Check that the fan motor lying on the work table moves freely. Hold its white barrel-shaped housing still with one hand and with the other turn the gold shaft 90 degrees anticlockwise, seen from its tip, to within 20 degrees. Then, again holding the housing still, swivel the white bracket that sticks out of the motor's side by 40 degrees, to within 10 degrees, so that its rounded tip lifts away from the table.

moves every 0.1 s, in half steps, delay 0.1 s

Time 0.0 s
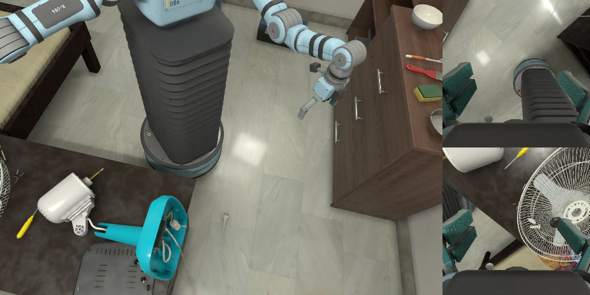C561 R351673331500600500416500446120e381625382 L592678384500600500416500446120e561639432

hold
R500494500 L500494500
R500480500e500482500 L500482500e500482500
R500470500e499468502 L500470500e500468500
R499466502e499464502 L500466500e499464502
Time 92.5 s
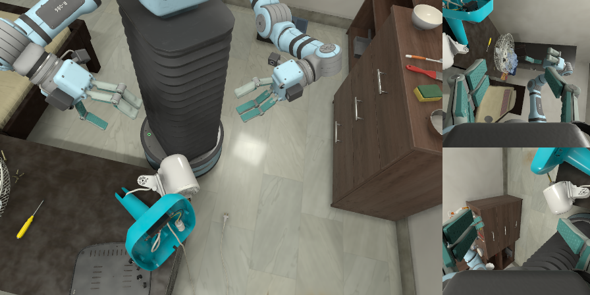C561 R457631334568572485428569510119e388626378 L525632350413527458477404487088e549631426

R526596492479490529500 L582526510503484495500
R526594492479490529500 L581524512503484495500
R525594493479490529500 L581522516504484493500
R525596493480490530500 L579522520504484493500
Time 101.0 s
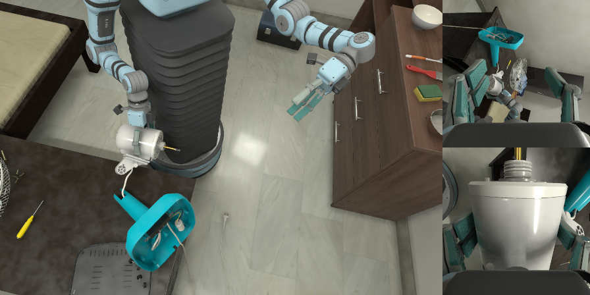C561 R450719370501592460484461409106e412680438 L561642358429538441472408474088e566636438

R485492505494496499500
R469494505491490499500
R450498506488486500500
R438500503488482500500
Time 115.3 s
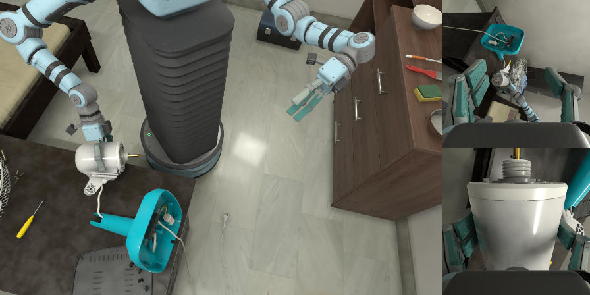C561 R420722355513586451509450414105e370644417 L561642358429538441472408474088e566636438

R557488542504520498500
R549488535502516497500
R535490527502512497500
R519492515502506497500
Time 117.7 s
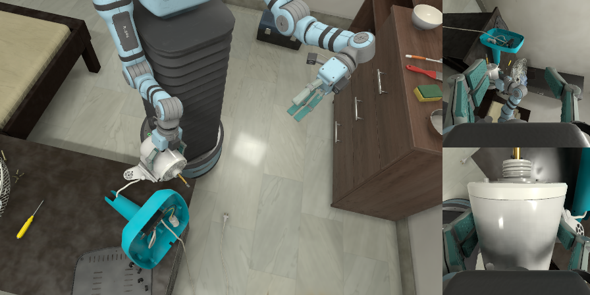C561 R471717352487597479426477437105e446679414 L561642358429538441472408474088e566636438

R527486485498514496500
R513488494498508496500
R504488500
hold
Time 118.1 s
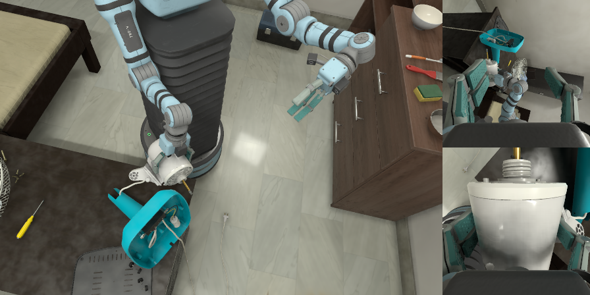C561 R476716349486597481420478445105e452676409 L561643358429538441472408474088e566636438

hold
R501488503496500500500
hold
R506492501496500502500
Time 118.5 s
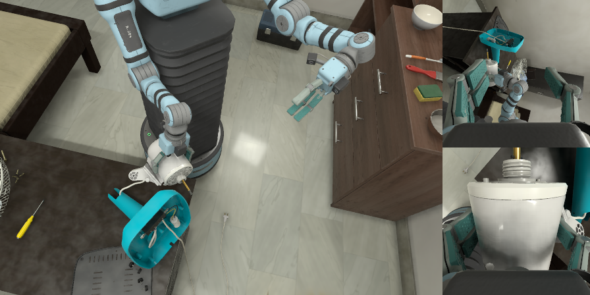C561 R476716349487597480420477445105e452676409 L561642358429538441472408474088e566636438

R512500495494504506500
R520504489491506508500
R525506484489506512500
R529508482487506515500
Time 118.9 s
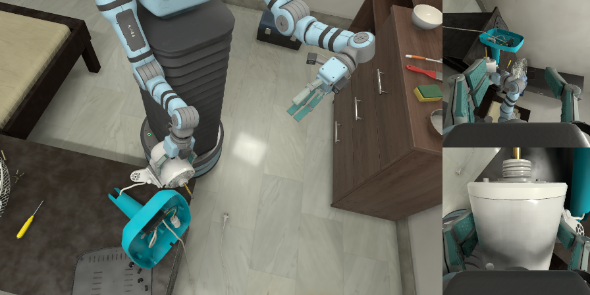C561 R478719346480595477419470449105e456675409 L561642358429538441472408474088e566636438

R529510482487508515500
R525512484487506515500
R522514485487502515500
R520514486487500515500
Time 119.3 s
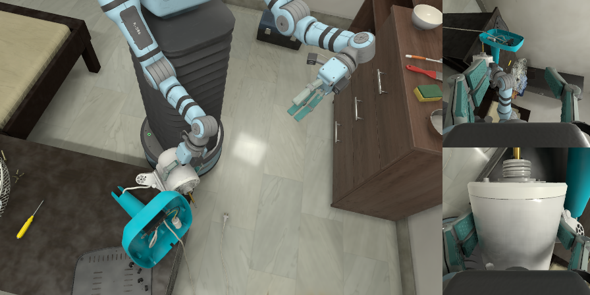C561 R483724342464589472422455457105e465670406 L561643358429538441472408474088e566636438

R512514486486500517500
R509510492488498514500
R506504497492498509500
R504498500495498504500
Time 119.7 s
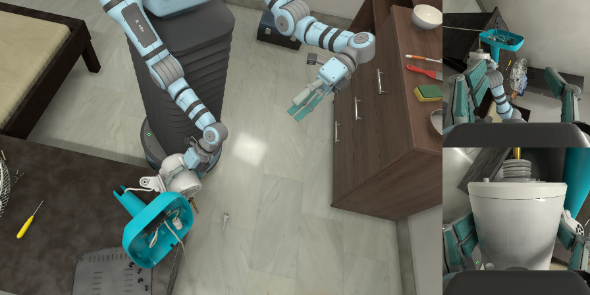C561 R484729339453581465428442462105e472663402 L561643358429538441472408474088e566636438

hold
hold
hold
hold
R502500501499500502510
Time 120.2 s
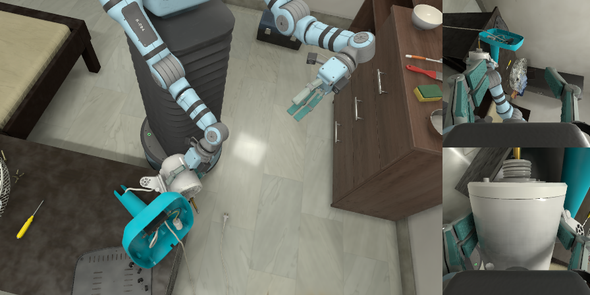C561 R485730339453580464428441463105e473662401 L561642358429538441472408474088e566636438

R502500501499500502508
hold
R500500500
hold
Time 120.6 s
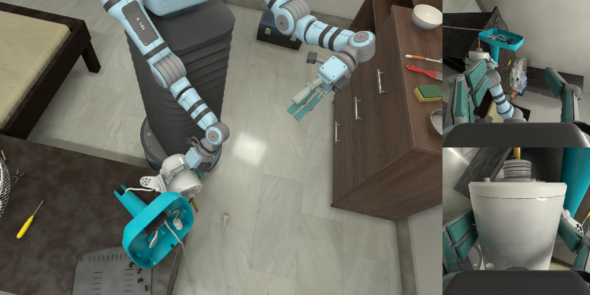C561 R485729339452580463429440463113e473661400 L561642358429538441472407474088e566636438

hold
hold
hold
R507484504504498493500
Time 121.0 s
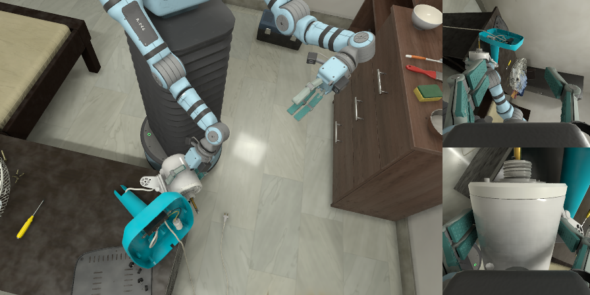C561 R485729339452580463429440463113e473661400 L561642358429538441472407474088e566636438

R515468506509496484500
R518452508511498476500
R518442506510498471505
R509440501509500468500
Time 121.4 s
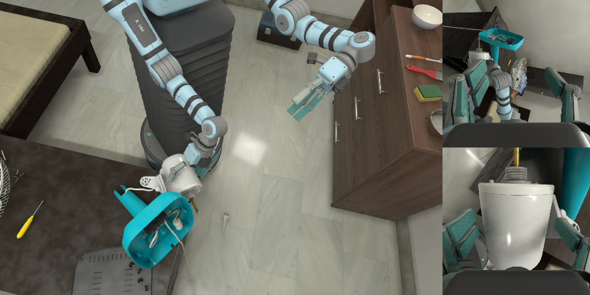C561 R488722341465588468422453458114e470666404 L561642358429538441472407474088e566635438

R501440494507502467500
R494444487505506468500
R488444481502508469500
R483444477500510468500
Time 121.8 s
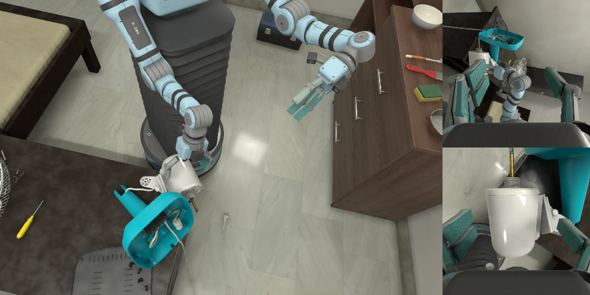C561 R488709339487595471412476458118e464669404 L561642358429538441472407474088e566635438

R482446476500512468500
R480442475500512468500
R479438476500514468500
R477436480500514468500
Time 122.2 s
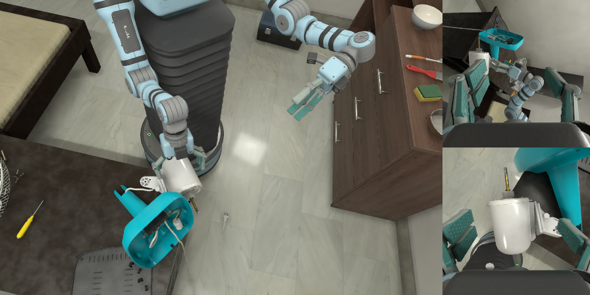C561 R485696334508595471406498466118e453670397 L561642358429538441472407474088e566635438

R474434481503514467500
R472430484505514468500
R470424487506514469500 L496498500
R468420491509514468500 L478494494499504502500
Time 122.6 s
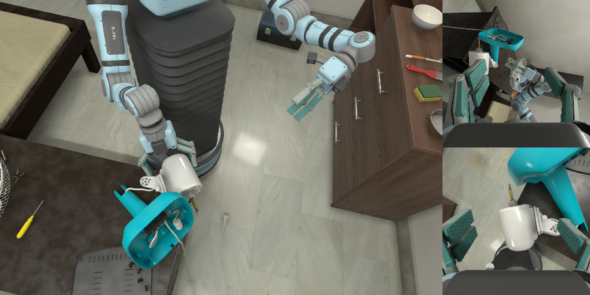C561 R479682330527591470405520476118e438666388 L561642358429538441472407474088e566635438

R466414494512514468500 L457488491498508503500
R463414500514512469500 L436484486497510505500
R461408503515512470500 L420480482497514505500
R460408505519510472500 L414478481495516504500
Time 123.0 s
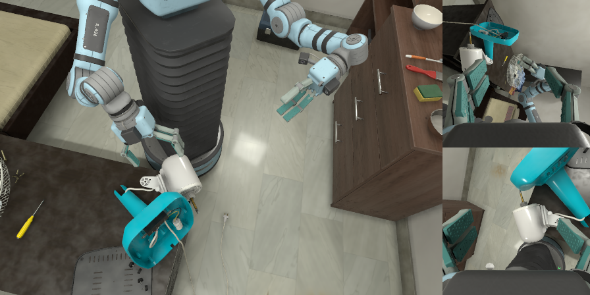C561 R472663330545585473410543488118e419656379 L551640356424535445473406477088e563637436

R461408508520510473500 L416478482495514504500
R460404509521510471500 L415476483496514507500
R461406512520508473500 L418476483496514507500
R460406514522506474500 L416476482496516507500
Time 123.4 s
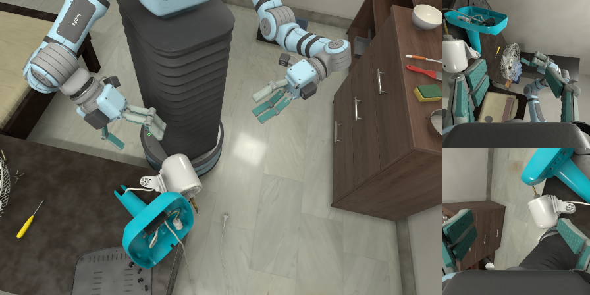C561 R464644331559578480420560502118e401641376 L532635351418531452475405483088e554636430

R461410512521506475500 L418478483497514505500
R467426509517506478500 L432482486498512503500
R477448508512504484500 L455488490498508503500
R490470506508502491500 L476492493
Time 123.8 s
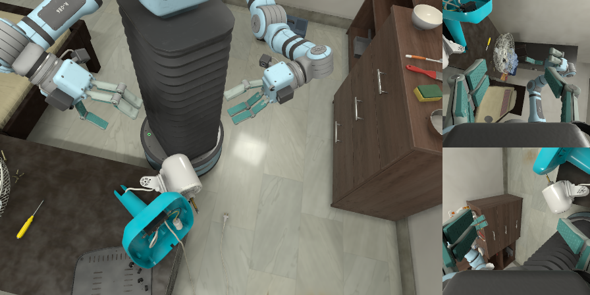C561 R456627334570570487431571513118e390627377 L516631348412527460476404487088e546631425

R499488502
hold
hold
hold
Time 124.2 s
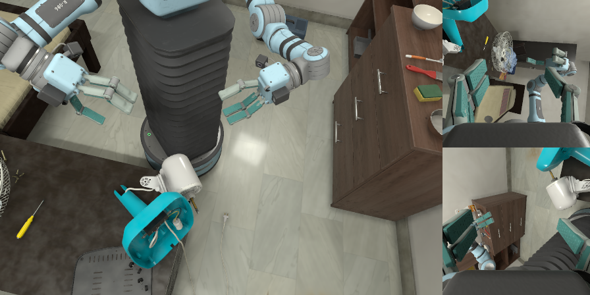C561 R455624334572569488433573515118e388625378 L515630347412526461477403488088e544630424

R499500502
R499502502 L499500502
R499506502e497506501 L501506503e500506500
R500512500e500514500 L502514501e500512500
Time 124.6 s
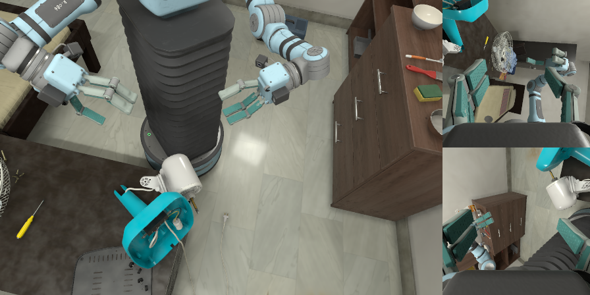C561 R455625334572569488433573515118e388625378 L514630347412526461477403488088e544630424

R500520500e500522500 L500522500e500520500
R500526500e500528500 L500526500e500528500
R500534500e500536500 L500534500e500534500
R499540502e496540502 L500540500e500538500
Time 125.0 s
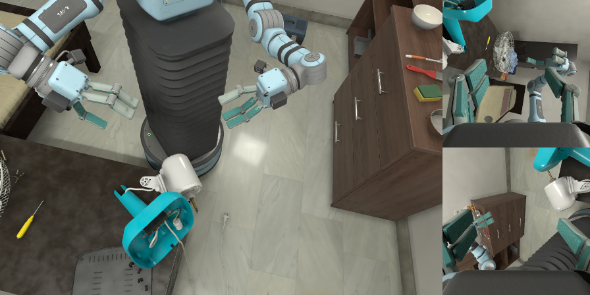C561 R455630334572569488433573515118e388629378 L514636347412526461477403488088e544635424

R501546503e494540503 L500544500e500542500
R502550501e493542505 L499550502e500546500
R500542500e496538502 L501542503e500540500
R499536502e499536502 L502536501e500536500
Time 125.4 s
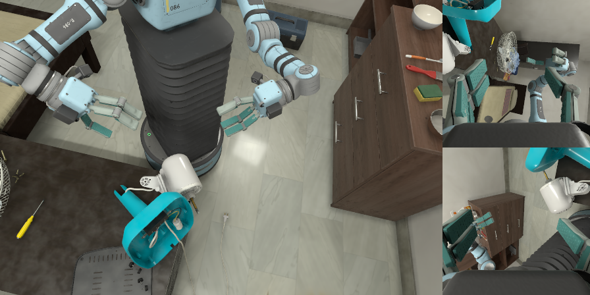C561 R455640334572569488433573515118e387638379 L514646347412526461477403488088e544644425

R499536502e500538500 L500538500e501536498
R500538500e500540500 L500538500e500538500
R500536500e501540498 L500536500e500536500
R502538501e500540500 L500538500e500538500
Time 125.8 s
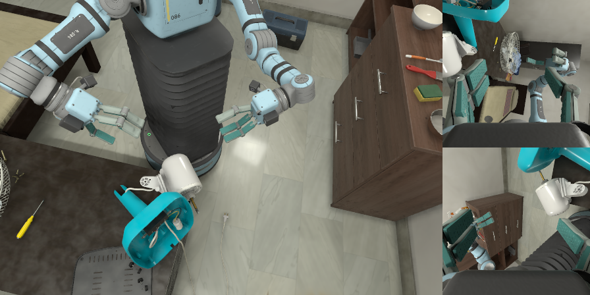C561 R455648334572569488433573515118e387646379 L514654347412526461477403488088e544652425

R502536501e500538500 L499536502e500538500
R500536500e499536502 L501536503e500536500
R499534502e500536500 L502534501e501534498
R499534502e501538498 L500534500e501534498
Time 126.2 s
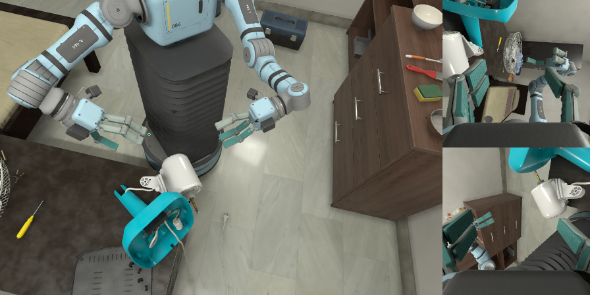C561 R455656334572569488433573515118e387654379 L514662347412526461477403488088e544660425

R500540500e500540500 L500540500e500538500
R500538500e500540500 L500538500e500538500
R500540500e499540502 L500540500e500540500
R502536501e501540498 L499536502e500538500
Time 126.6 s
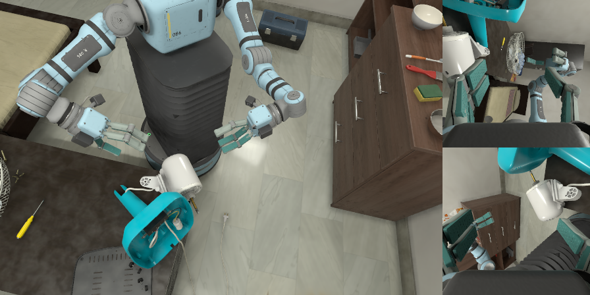C561 R455665334572569488433573515118e387662379 L514670347412526461477403488088e544668425

R502536501e500538500 L499538502e500538500
R499534502e500536500 L502534501e500534500
R499536502e500538500 L502536501e501536498
R500538500e500540500 L500538500e500538500
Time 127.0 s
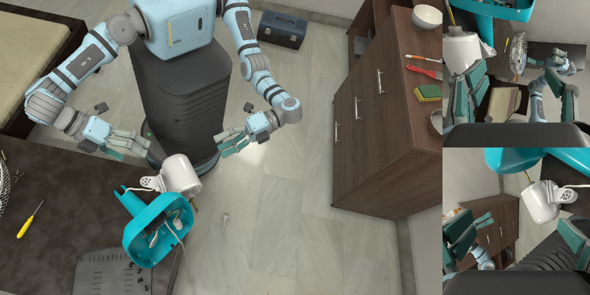C561 R455672334572569488433573515118e387670379 L515678347412526461477403488088e544676425

R500540500e500540500 L500540500e500540500
R500538500e500540500 L500538500e500538500
R500538500e500540500 L499538502e500538500
R502536501e500538500 L499536502e500538500
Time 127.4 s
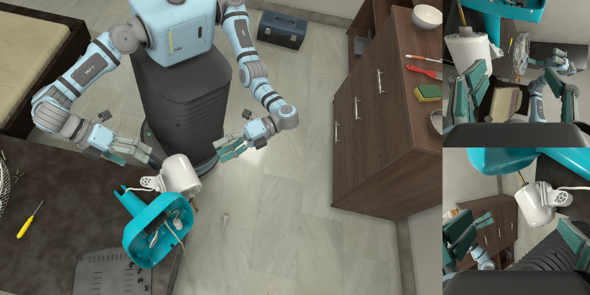C561 R455681334572569488433573515118e387678379 L514687347412526461477403488088e544685425

R501538503e499538502 L500538500e500538500
R499540502e497540501 L502540501e501538498
R500538500e500542500 L502538501e501540498
R500540500e501542498 L500540500e500540500
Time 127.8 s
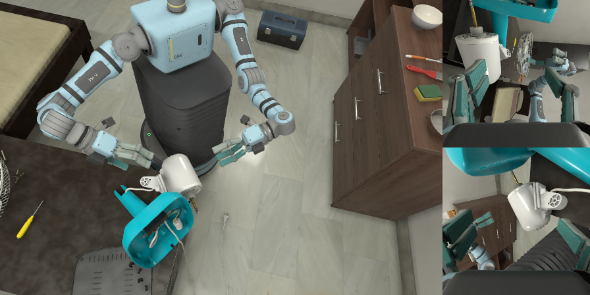C561 R455689334572569488433573515118e387687379 L515695347412526461477403488088e544693425

R500540500e500542500 L500540500e500540500
R500540500e500542500 L499540502e500540500
R500540500e499540502 L499540502e500540500
R502540501e500540500 L500540500e500538500
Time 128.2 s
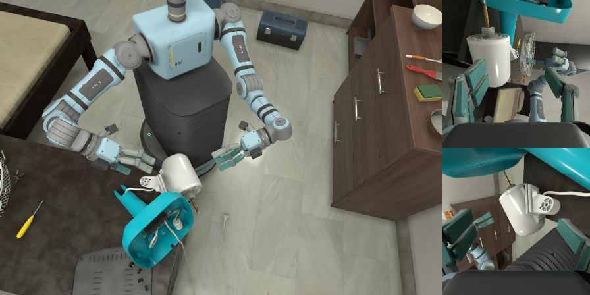C561 R455698334572569488433573515118e387695379 L514704347412526461477403488088e544702425

R502536501e500538500 L500536500e501536498
R500536500e500538500 L502536501e501536498
R499534502e500538500 L502536501e500536500
R499536502e500540500 L500538500e500538500
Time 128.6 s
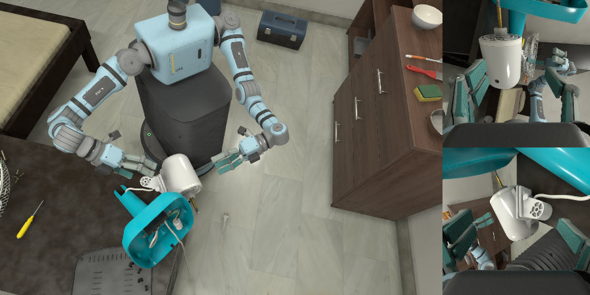C561 R455706334572569488433573515118e387704379 L515712347412526461477403488088e544710425

R500534500e504540498 L500534500e501536498
R500530500e507540495 L499528502e501534498
R500524500e507534495 L499522502e501528498
R500514500e504520498 L500514500e501516498
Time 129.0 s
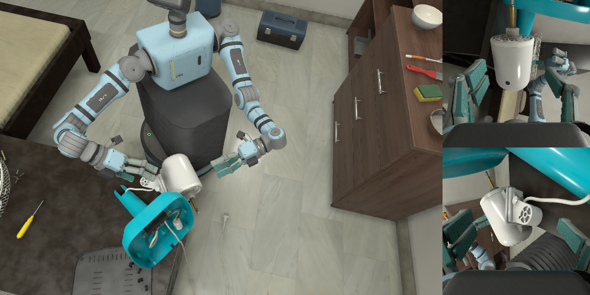C561 R455713334572569488433573515118e388712378 L514719347412526461477403487088e544718424

R502508501e500510500 L500508500e500508500
Re499504502
hold
hold
L483508493500500500505
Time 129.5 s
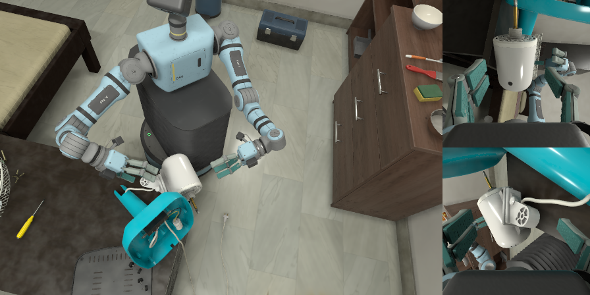C561 R455714334572569488433573515118e388715378 L514720347412526461477403488088e544720424

L467512485
L454516480
L447518476
L443520474499500497500
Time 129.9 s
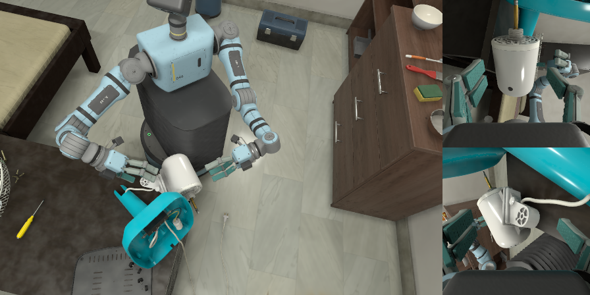C561 R455714334572569488433573515118e388715378 L508722345412526461477403488093e541720423

L447518476
L460514481
L476508489
L490504494
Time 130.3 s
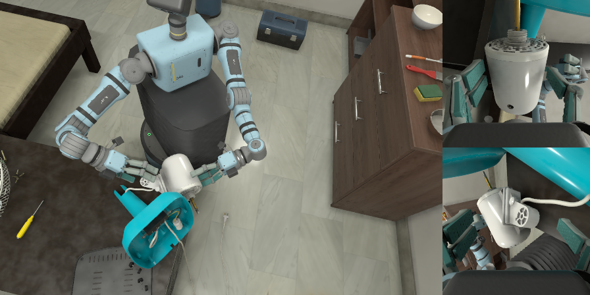C561 R455715334572569488433573515118e388715378 L497726340411526462476404488093e535715421

hold
hold
L500500500500500500486
hold
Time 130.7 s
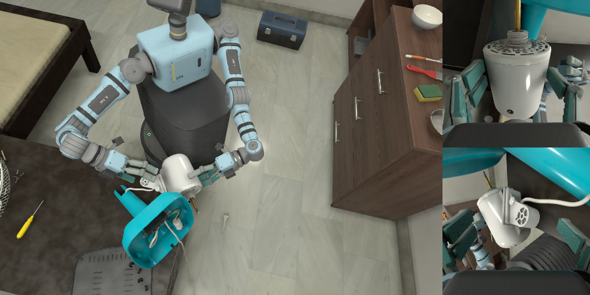C561 R455715334572569488433573515118e388715378 L496727339412527461476404488093e535714420

hold
hold
hold
hold
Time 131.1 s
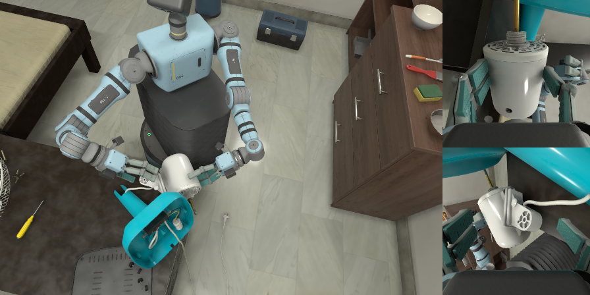C561 R455714334572569488433573515118e388715378 L496726339412526461477403489082e535714420

R520506498
R540510498
R544508500
R533504498
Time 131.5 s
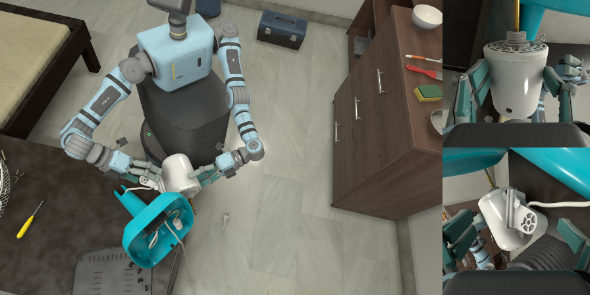C561 R459715334572569488433573516118e393718375 L496726339412526461477403489082e535714420

R518496497
R508488493
R502484492
R502486492
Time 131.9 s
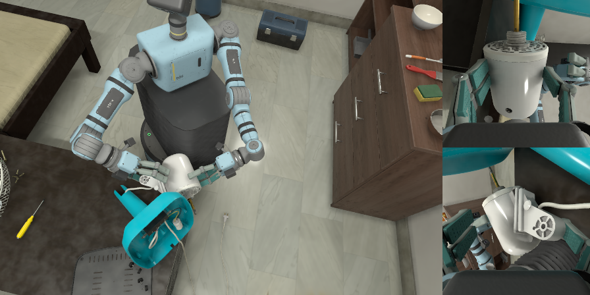C561 R464715334572569488433572516119e400721372 L496726339412526461477403489082e535714420

R503492495
hold
hold
R488504500
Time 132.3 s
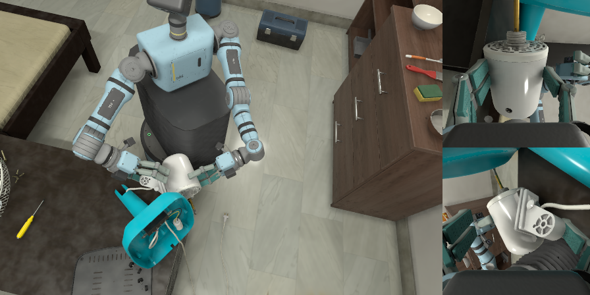C561 R464713333572569488433573516119e402720371 L496726339412526461477403489082e535714420

R475508504 L497506498503500499512
R462508506
R460504505
R466502503
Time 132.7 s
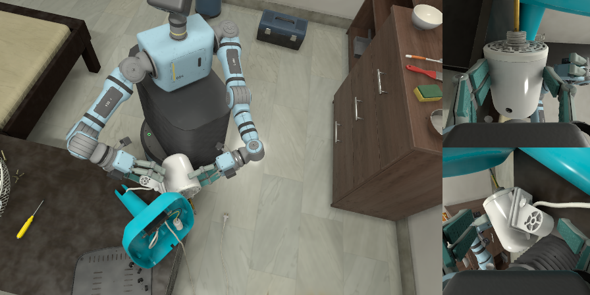C561 R460714334572569488433573515118e395718374 L496726339412526461477403489082e535714420

R475502504 L500506500
R486502501 L510502503
L525492510
R499500502 L546486520
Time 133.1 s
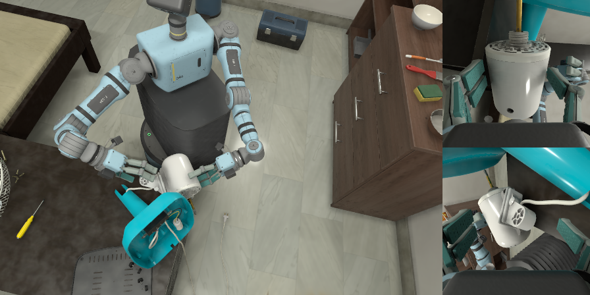C561 R454714334572568488433573515118e387714378 L497726339412526461477404488094e535715421

R501500503 L562482529
L569480533
L559482530
L536488518
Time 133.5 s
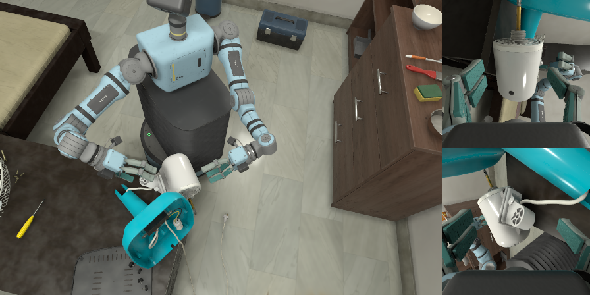C561 R454714334572569488433573515118e387714378 L509723345412527461476404487094e541720423

hold
hold
hold
L500498500
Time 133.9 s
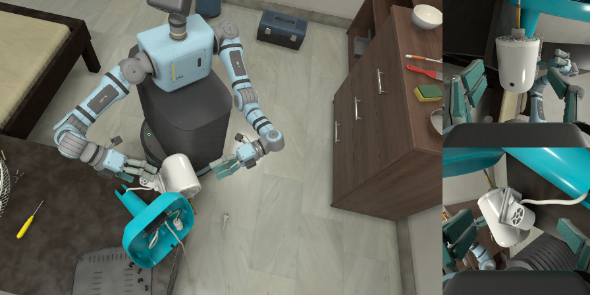C561 R454714334572569488433573515118e387714378 L513722347412527461476404488094e544720424

R500496500 L502496501
R500490500e500490500 L502490501e500490500
R500484500e497482501 L500482500e500482500
R502476501e496474502 L500474500e500474500
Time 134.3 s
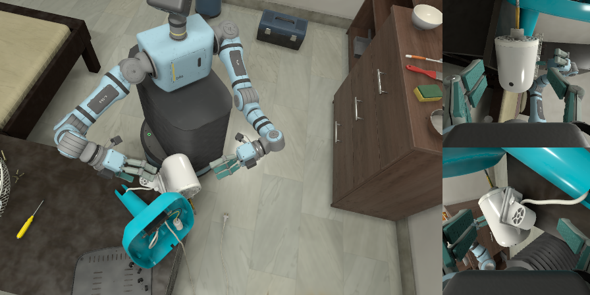C561 R454713334572569488433573515118e388714378 L514721347412526461477404488094e544719424

R502470501e499470502 L499470502e500470500
R500462500e499462502 L500464500e500464500
R500454500e500458500 L500456500e500458500
R500448500e504456498 L500450500e500454500
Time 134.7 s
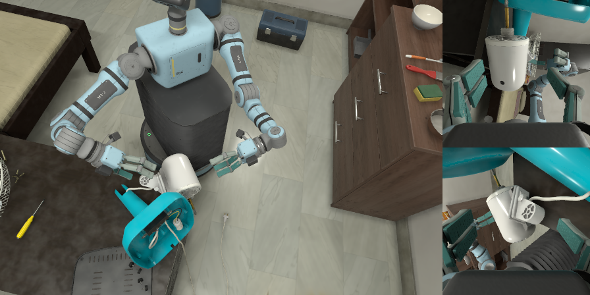C561 R454707334572569488433573515118e387707378 L513714347412526461477404488094e544712424

R500446500e508458493 L499446502e501452498
R500448500e506456494 L500446500e501452498
R502456501e500458500 L502454501e500456500
R502458501e496456502 L502458501e500458500
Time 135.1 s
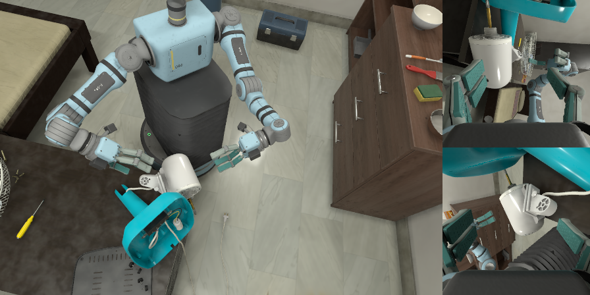C561 R454695334572569488433573516118e389697377 L513703347412526461476404488094e544702424

R500454500e500456500 L500456500e500456500
R500456500e499456502 L500458500e500458500
R500458500e497456501 L500458500e500458500
R500458500e500458500 L500458500e500458500
